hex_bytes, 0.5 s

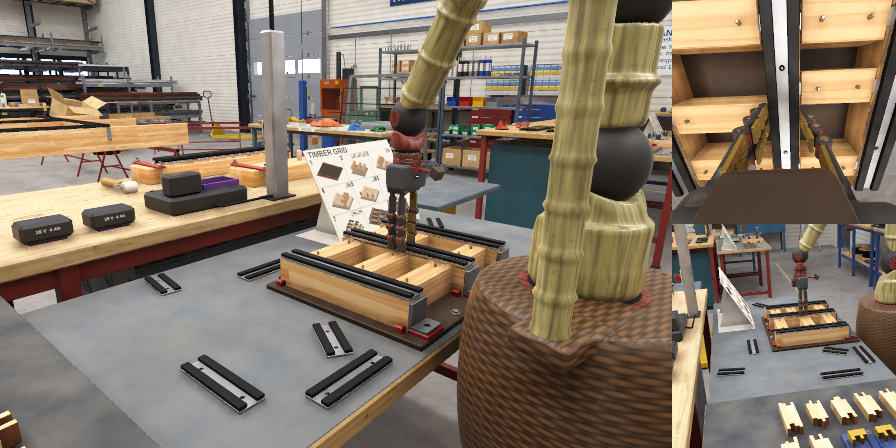R 159 338 1061, 0 100 0, 67 0 75, 45. Base. Camera 436, 0 27 96, 100 0 0

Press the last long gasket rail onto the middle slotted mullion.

7F08028977FE7F57E5BF5800800800
